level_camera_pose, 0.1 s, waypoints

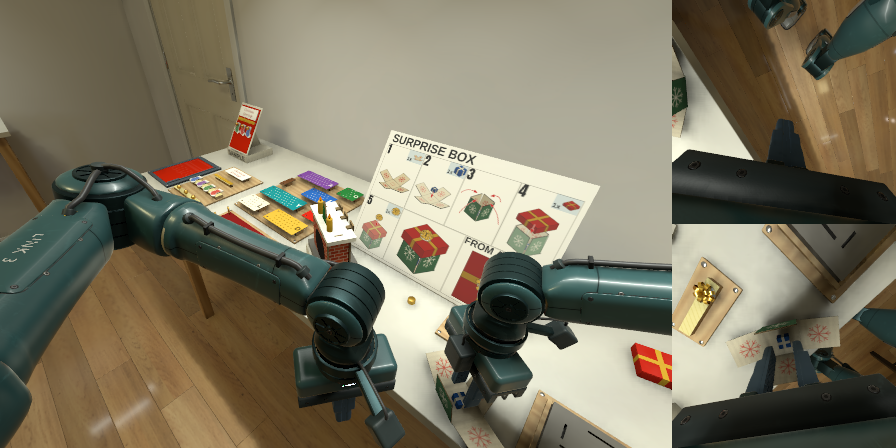R 192 460 241, 0 100 0, 18 0 -98, 24. L 9 438 201, -1 100 0, -98 -1 -19, 0. Base. Camera 507, 0 57 82, 100 0 0
R548615310500600500518500402024 L502610300499600500402499481000 B500500500

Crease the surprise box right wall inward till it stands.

R548622310500600500518500402019 L502610300501600500402501481000
